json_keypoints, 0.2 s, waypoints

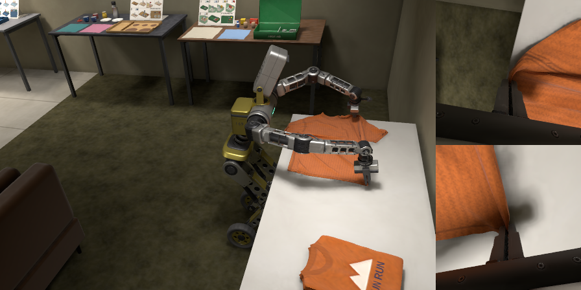R 647 -285 810, 20 0 -98, 98 0 20, 3. L 568 355 819, 8 35 -93, 1 -94 -35, 2. Base. Camera 477 -1894 2133, -29 77 -57, 95 30 -9
{"right": {"points": [622.9, -285.2, 927.6, 635.8, -285.0, 807.8, 658.4, -285.0, 812.4]}, "left": {"points": [558.7, 312.8, 930.6, 568.1, 344.1, 814.6, 568.0, 365.2, 822.5]}, "base": [0.0, 0.0, 0.000]}

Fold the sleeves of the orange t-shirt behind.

{"right": {"points": [624.7, -287.8, 927.9, 637.9, -287.7, 808.1, 658.4, -287.7, 812.2]}, "left": {"points": [556.0, 340.2, 937.6, 568.9, 341.6, 817.9, 568.8, 361.5, 819.8]}, "base": [0.1, 0.0, 0.000]}
